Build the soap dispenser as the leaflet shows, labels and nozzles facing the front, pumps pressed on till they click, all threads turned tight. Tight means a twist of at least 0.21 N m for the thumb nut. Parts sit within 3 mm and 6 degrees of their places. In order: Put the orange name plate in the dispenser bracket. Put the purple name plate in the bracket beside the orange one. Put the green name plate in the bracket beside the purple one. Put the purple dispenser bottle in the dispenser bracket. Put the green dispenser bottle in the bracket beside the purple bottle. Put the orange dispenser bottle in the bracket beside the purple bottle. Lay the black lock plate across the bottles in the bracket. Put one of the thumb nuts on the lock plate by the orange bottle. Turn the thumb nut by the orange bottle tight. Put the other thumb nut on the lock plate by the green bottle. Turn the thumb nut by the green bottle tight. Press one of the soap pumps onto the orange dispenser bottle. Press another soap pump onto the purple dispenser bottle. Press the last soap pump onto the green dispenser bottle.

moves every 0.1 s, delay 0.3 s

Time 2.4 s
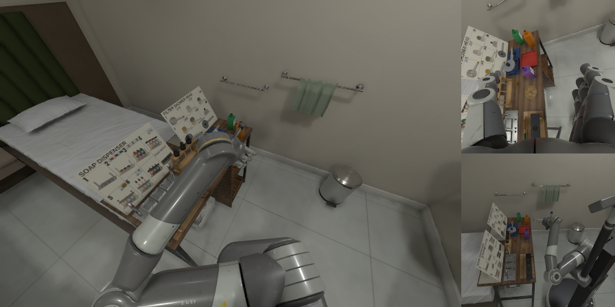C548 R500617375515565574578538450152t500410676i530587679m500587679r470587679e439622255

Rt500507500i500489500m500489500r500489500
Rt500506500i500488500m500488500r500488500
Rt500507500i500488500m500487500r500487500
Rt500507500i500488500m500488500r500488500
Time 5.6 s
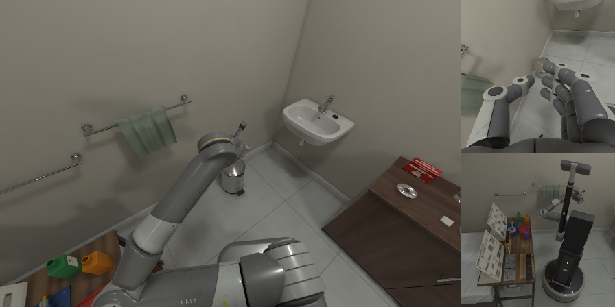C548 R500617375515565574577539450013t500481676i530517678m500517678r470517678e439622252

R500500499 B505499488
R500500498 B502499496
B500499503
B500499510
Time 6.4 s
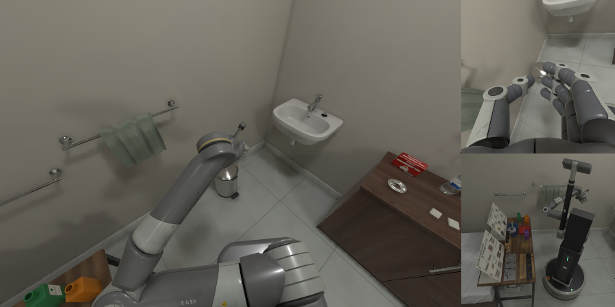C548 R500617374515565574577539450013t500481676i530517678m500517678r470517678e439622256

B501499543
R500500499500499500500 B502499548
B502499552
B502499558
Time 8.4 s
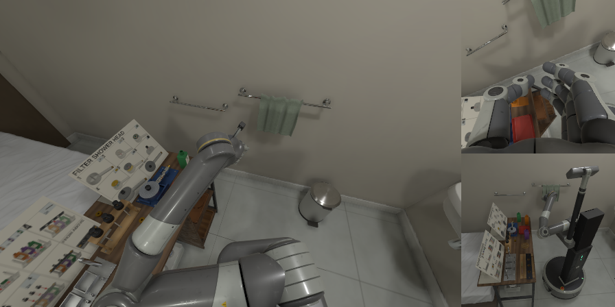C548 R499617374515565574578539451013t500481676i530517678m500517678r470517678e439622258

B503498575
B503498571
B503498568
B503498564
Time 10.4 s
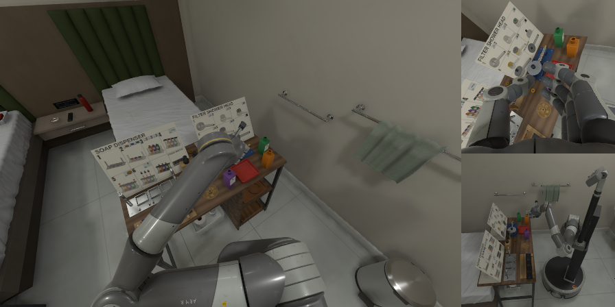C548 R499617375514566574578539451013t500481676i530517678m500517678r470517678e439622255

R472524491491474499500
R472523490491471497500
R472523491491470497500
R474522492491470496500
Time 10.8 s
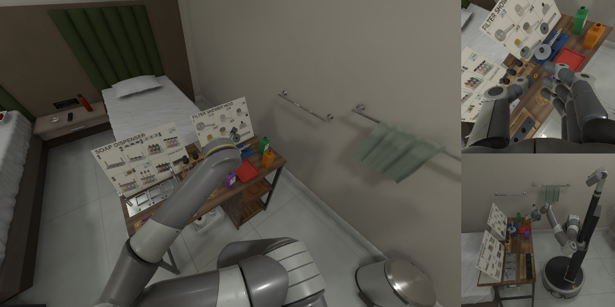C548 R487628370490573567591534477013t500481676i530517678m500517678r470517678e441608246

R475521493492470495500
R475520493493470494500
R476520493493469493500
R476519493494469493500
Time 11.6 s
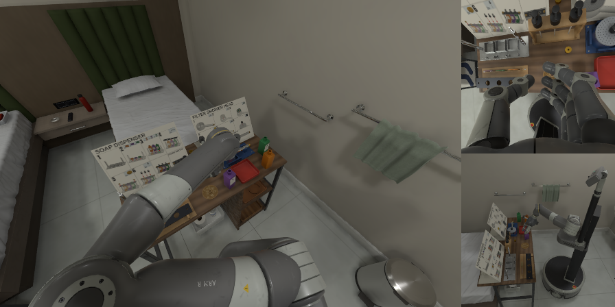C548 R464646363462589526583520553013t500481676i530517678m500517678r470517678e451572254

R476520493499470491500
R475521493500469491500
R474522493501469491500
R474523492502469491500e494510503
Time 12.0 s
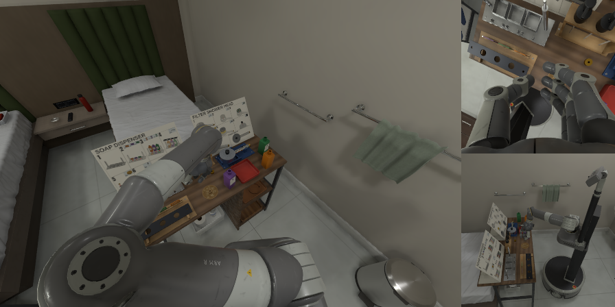C548 R453655359468595505552513585013t500481676i530517678m500517678r470517678e453566262

R474524491503468492500e492514499
R473526491504469492500
R472528491505469492500
R472531490505469493500
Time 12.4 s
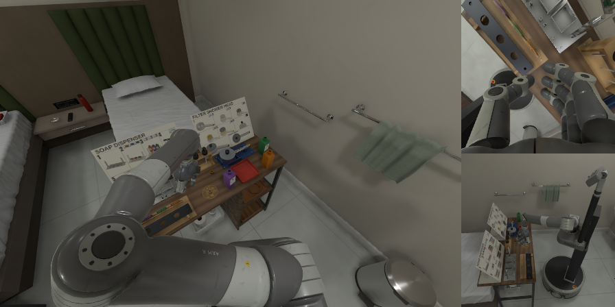C548 R442666356482598494507507600013t500481676i530517678m500517678r470517678e452568265

R475532491505472495500e490520490
R480531493505477496500e491521490
R488527495504485498500e493517493
R495521497502492499500
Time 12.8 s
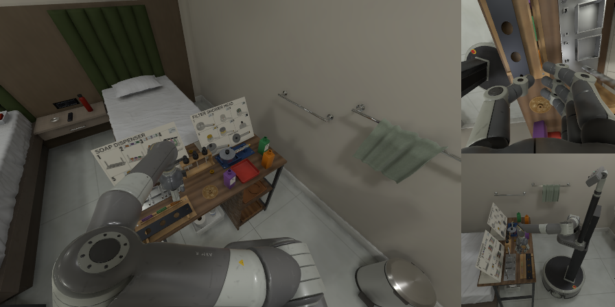C548 R429681351497600496456502590013t500481676i530517678m500517678r470517678e447578262

R500510500501497500500
hold
R501499500
hold
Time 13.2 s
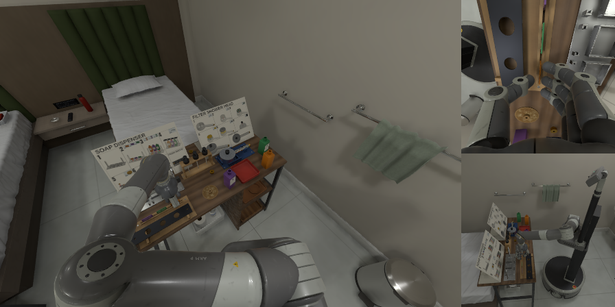C548 R426690350501600500442501582013t500481676i530517678m500517678r470517678e445583261

R500500500
Re505487507
Re511473515
Re514469518
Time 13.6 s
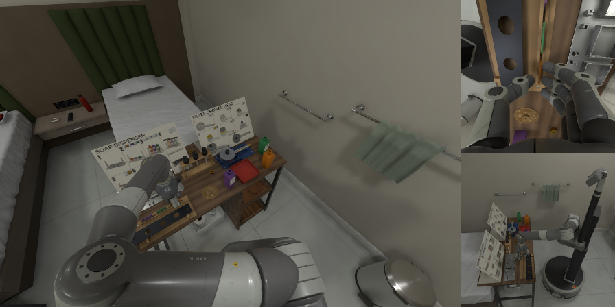C548 R426690350500600500443500582013t500481676i530517678m500517678r470517678e445583261

Re515471519
Re515474520
Re515476520
Re516478520
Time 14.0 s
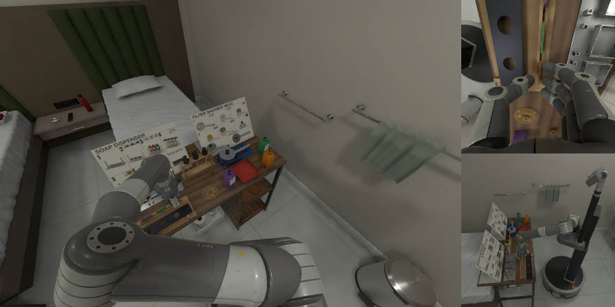C548 R426690350500600500443500582013t500481676i530517678m500517678r470517678e449574266

Re516480521
Re516482521
Re516484521
Re515486520
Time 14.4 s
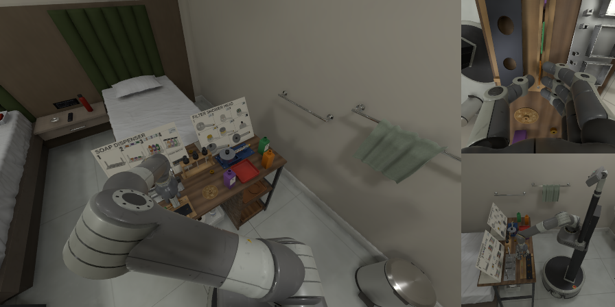C548 R426690350500600500443500582013t500481676i530517678m500517678r470517678e457561277

Re515488520
Re515490520
Re515491519
Re515492519
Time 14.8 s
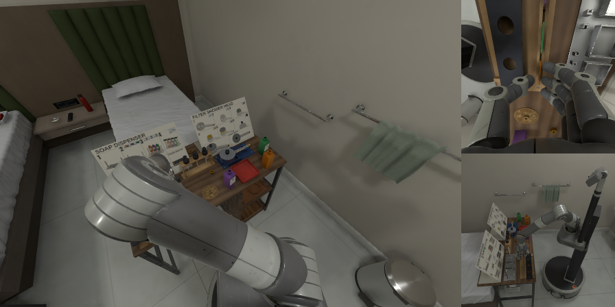C548 R426690350500600500443500582013t500481676i530517678m500517678r470517678e462556284

Re514493519
Re514494519
Re514495519
Re514496519
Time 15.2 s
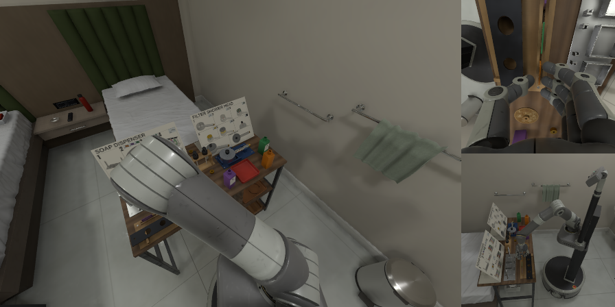C548 R426690350500600500443500582013t500481676i530517678m500517678r470517678e469552293

Re514497518
Re512498515
hold
hold
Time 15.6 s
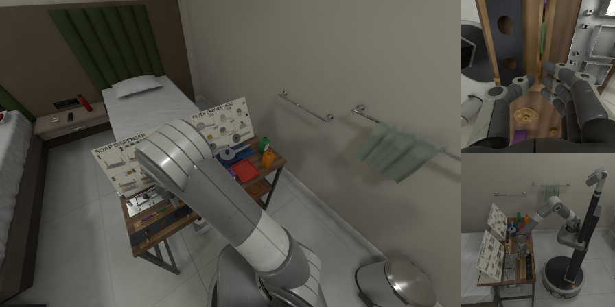C548 R426690350500600500443500582013t500481676i530517678m500517678r470517678e475550301

hold
R498505500
R496509500
R496511500
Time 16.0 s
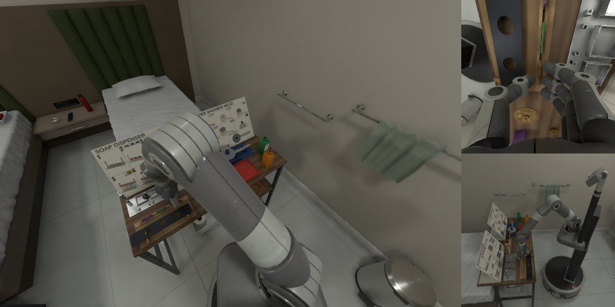C548 R426690350500600500443500582013t500481676i530517678m500517678r470517678e478549305

R498509500
R500505500
hold
hold
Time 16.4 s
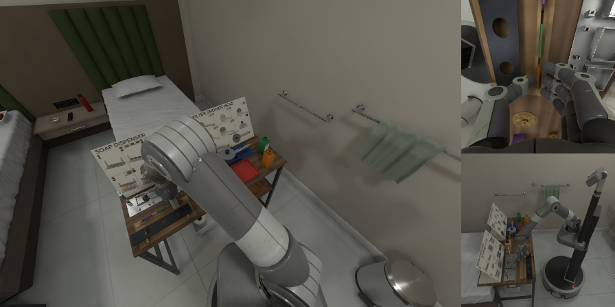C548 R425694350500600500443500582013t500481676i530517678m500517678r470517678e476552306

Rt500505500i500496500m500496500r500496500
Rt500506500i500495500m500495500r500495500
hold
Rt500506500i500495500m500495500r500495500
Rt500506500i500495500m500495500r500495500
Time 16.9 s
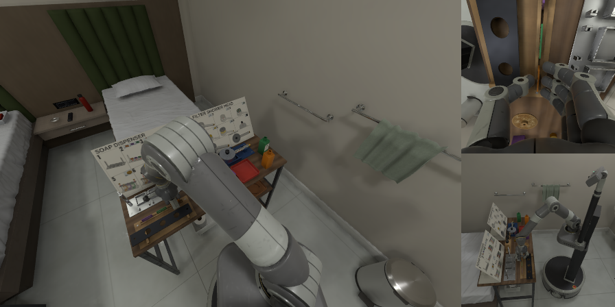C548 R424694350500600500443500582009t500483676i530515678m500515678r470515678e475552306

Ri500495500m500495500r500495500
Rt500502499i500500499m500499500r500500499
Rt500504497i500500499m500498498r500500499
hold
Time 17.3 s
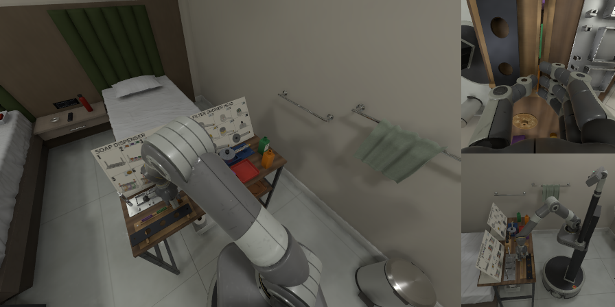C548 R424694350500600500443500582000t500488677i530510678m500511679r470510678e475552306

hold
Rt500503499r500499500
hold
hold
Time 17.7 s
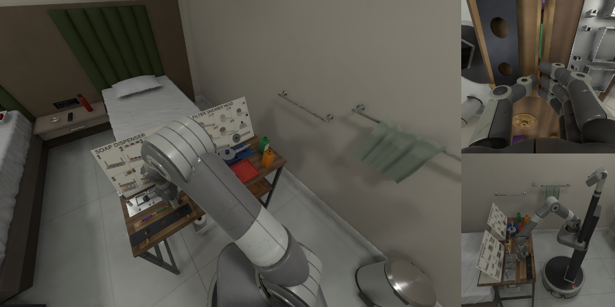C548 R425694350500600500443500582000t500488676i530510678m500511678r470511678e475552306

R500488500
R497477499501499500500
R485472498
R471473496501500501500
R459479495502501501500
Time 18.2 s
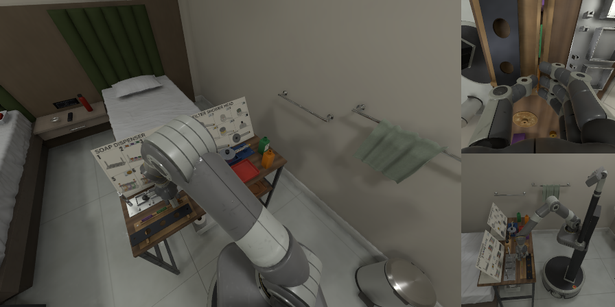C548 R424691350500600500443500582000t500488676i530510678m500511678r470510678e476551306

R451485493502501501500
R447494492502500502500
R447502493503500502500
R454511494
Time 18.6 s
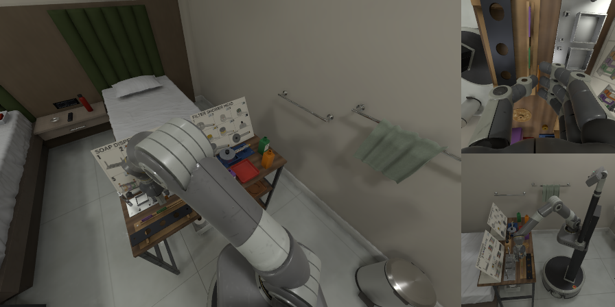C548 R410680348499600503443497582000t500488676i530510678m500511678r470510678e475549301

R464517495502500502500
R479521498
R492519499
R499512500
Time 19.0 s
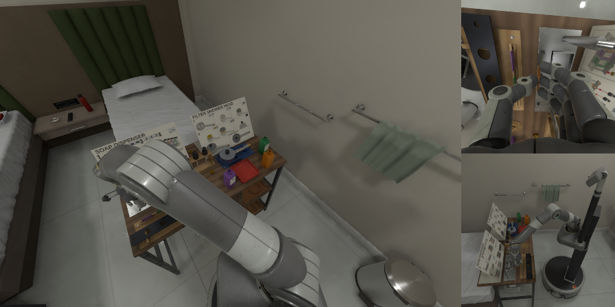C548 R387684345497600506443493582000t500488676i530510678m500511678r470510678e462562299

R500504501
hold
hold
R501501501500499500500
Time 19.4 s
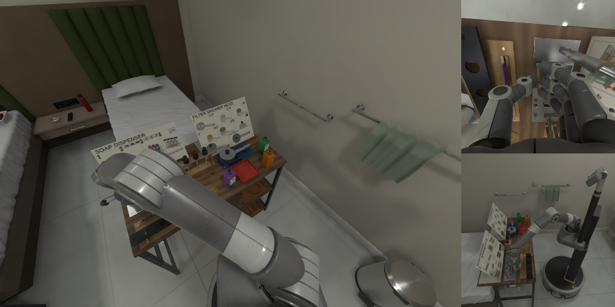C548 R385689344496600507443492582000t500488676i530510678m500511678r470510678e459566299

R501502502500498500500
R501502501
hold
R500500500
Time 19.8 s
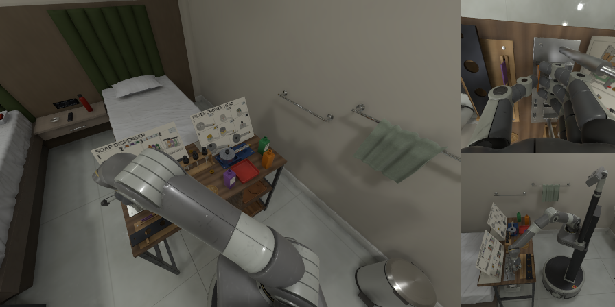C548 R385689345496600507442492581000t500488676i530510678m500511678r470510678e460566299

hold
hold
hold
hold
R500501500
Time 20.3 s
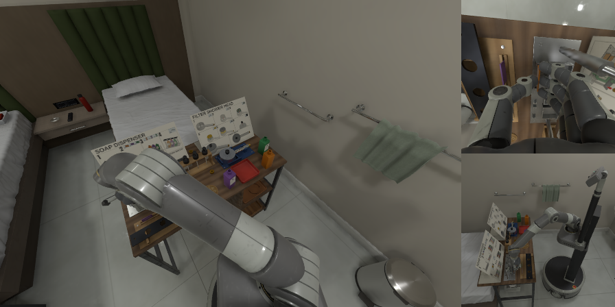C548 R385690345496600506442492581000t500488676i530510678m500511678r470510678e459566300

R500502500
R500503500r500498499
R500503500
R500504500
R500505500
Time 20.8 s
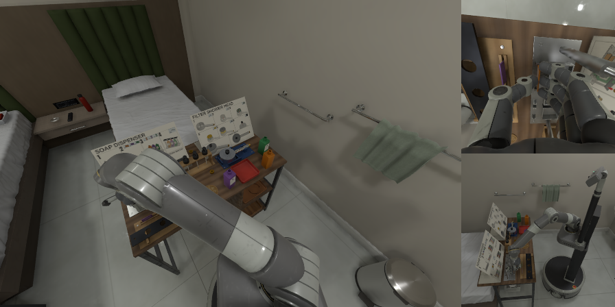C548 R385690345496600506442492581000t500488676i530510678m500511678r470510678e459567300

R501505500
R501504500
R500504500
R500504500
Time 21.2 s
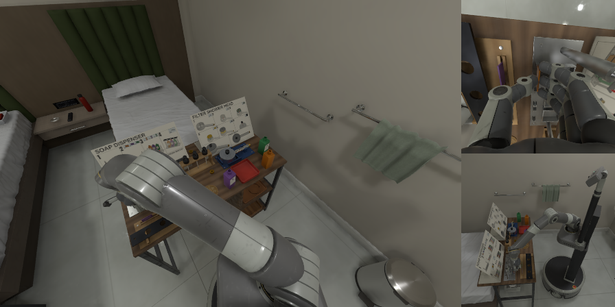C548 R385692345496600506441492581000t500488676i530510678m500511678r470510678e459568300

R500503500
hold
hold
Rt500502499
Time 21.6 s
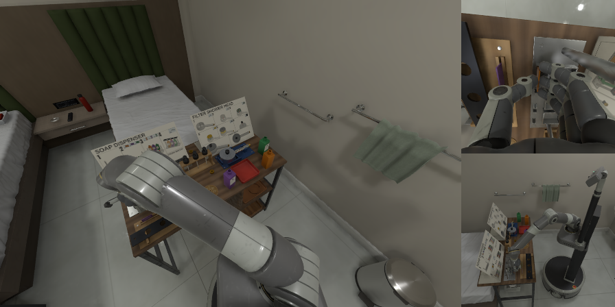C548 R385694345496600506442492581000t500488676i530510678m500511678r470510678e458569300

Rt500501500m500499500r500499500
Rt500499500i500501500m500501500r500501500
Rt500498500i500503500m500502500r500502500
Rt500496500i500504500m500504500r500504500
Rt500495500i500505500m500505500r500505500
Rt500494500r500505500
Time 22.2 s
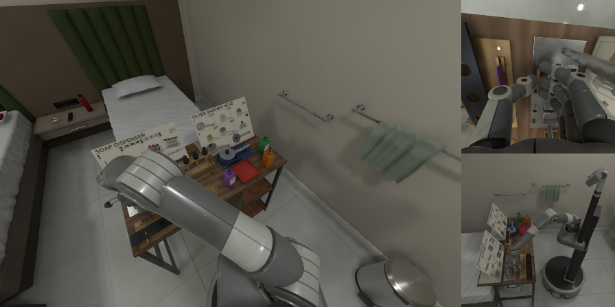C548 R385694345496600506442492581001t500488676i530511678m500512678r470510678e458569301

Ri500503500m500502500
hold
hold
hold
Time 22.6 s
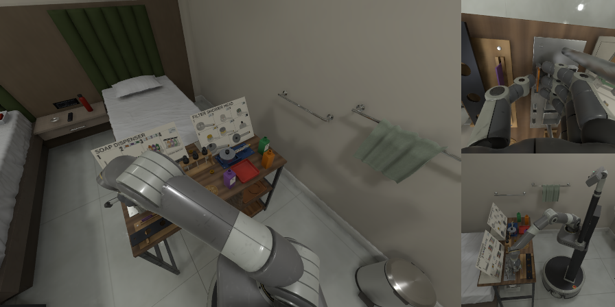C548 R385694345496600507442492581011t500482676i530515678m500517678r470515678e458569301

hold
R501490500
R501481499
R504478494499500499500
R508481487498500499500
R514485477497501498500
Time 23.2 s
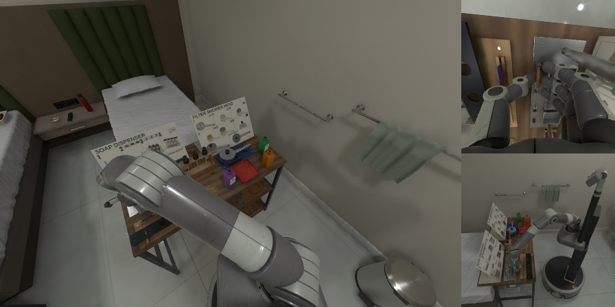C548 R385693345496600507442492581013t500481676i530517678m500517678r470517678e459568300

R520490470497501497500
R519499472497501497500
R515507478497501498500
R509513487
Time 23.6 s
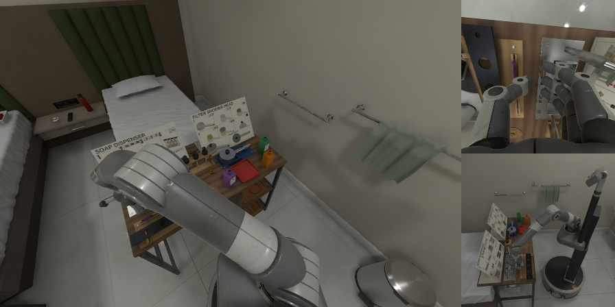C548 R388685339497600504442495581013t500481676i530517678m500517678r470517678e463561297

R504513495
R501509499
hold
hold
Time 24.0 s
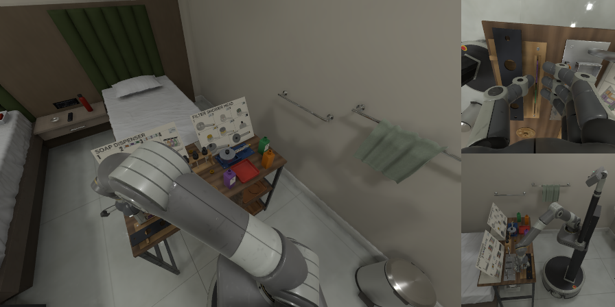C548 R395687330499600501443499582013t500481676i530517678m500517678r470517678e465557294

hold
R500505500
R501511500
R501513500
